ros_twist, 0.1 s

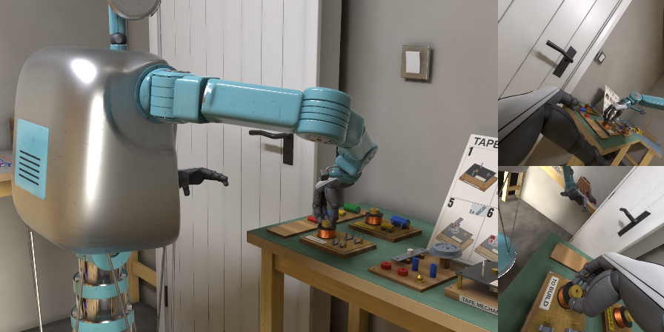R 467 -282 873, 0 -1 -100, 30 95 -1, 20, tips 13 27 124, 26 62 125, 5 63 125. L 362 85 901, -14 -98 -14, -97 17 -20, 96, tips 15 12 123, 21 -106 124, 4 -106 125. Base. Camera -603 -1310 1342, 61 76 -22, 78 -62 0

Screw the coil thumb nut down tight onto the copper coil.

right_twist: {linear: {x: 0.000, y: 0.000, z: 0.000}, angular: {x: 0.01, y: -0.01, z: 0.08}}
right_gripper: {position: 0.033}
right_thumb: {thumb_x: 0.005, thumb_y: -0.019, thumb_z: 0.002}
right_index: {index_x: -0.006, index_y: 0.035, index_z: 0.001}
right_middle: {middle_x: 0.005, middle_y: 0.031, middle_z: 0.001}
left_twist: {linear: {x: 0.000, y: 0.000, z: 0.000}, angular: {x: 0.00, y: 0.00, z: 0.00}}
left_gripper: {position: 0.096}
left_thumb: {thumb_x: 0.000, thumb_y: 0.000, thumb_z: 0.000}
left_index: {index_x: 0.000, index_y: 0.000, index_z: 0.000}
left_middle: {middle_x: 0.000, middle_y: 0.000, middle_z: 0.000}
cmd_vel: {linear: {x: 0.000, y: 0.000}, angular: {z: 0.00}}
